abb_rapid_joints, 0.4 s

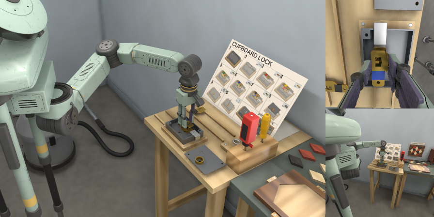R joints -63 104 82 103 74 95 22, 705 82 73, 0 0 -100, -90 -44 0, 31. Torso joints 619. Base. Camera 464 -1026 932, 10 81 -58, 99 -12 0
MoveAbsJ [-63.2,103.9,81.6,103.0,74.5,94.7,22.3], vmax, fine, tool0;
g_MoveTo 31.1;
Set_torso [619.1];
Set_base [0.0,0.0,0.0];

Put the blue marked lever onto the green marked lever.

MoveAbsJ [-63.1,103.7,81.8,103.2,74.3,94.8,22.9], vmax, fine, tool0;
g_MoveTo 20.8;
